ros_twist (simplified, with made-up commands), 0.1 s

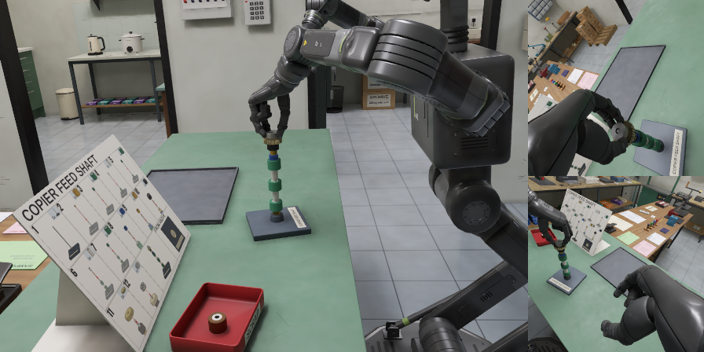R 377 -194 337, -17 39 -91, 92 40 0, 26, tips 15 18 124, 15 75 125, 6 44 74, -10 40 66, -21 39 59. L 450 129 243, 0 1 -100, -85 53 0, 21, tips 15 -29 124, 24 -65 125, 6 -65 125, -10 -42 56, -22 -42 51. Base. Camera 364 1199 540, 10 -93 -35, -99 -8 -6

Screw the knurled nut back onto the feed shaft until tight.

right_twist: {linear: {x: 0.000, y: 0.000, z: 0.000}, angular: {x: 0.00, y: 0.00, z: 0.00}}
right_gripper: {position: 0.026}
right_thumb: {thumb_x: 0.000, thumb_y: 0.000, thumb_z: 0.000}
right_index: {index_x: 0.000, index_y: 0.000, index_z: 0.000}
right_middle: {middle_x: 0.000, middle_y: 0.000, middle_z: 0.000}
right_ring: {ring_x: 0.000, ring_y: 0.000, ring_z: 0.000}
right_little: {little_x: 0.000, little_y: 0.000, little_z: 0.000}
left_twist: {linear: {x: 0.001, y: 0.003, z: -0.001}, angular: {x: 0.08, y: -0.08, z: -1.70}}
left_gripper: {position: 0.006}
left_thumb: {thumb_x: 0.000, thumb_y: 0.000, thumb_z: 0.000}
left_index: {index_x: 0.000, index_y: 0.000, index_z: 0.000}
left_middle: {middle_x: 0.000, middle_y: 0.000, middle_z: 0.000}
left_ring: {ring_x: 0.000, ring_y: 0.000, ring_z: 0.000}
left_little: {little_x: 0.000, little_y: 0.000, little_z: 0.000}
cmd_vel: {linear: {x: 0.000, y: 0.000}, angular: {z: 0.00}}
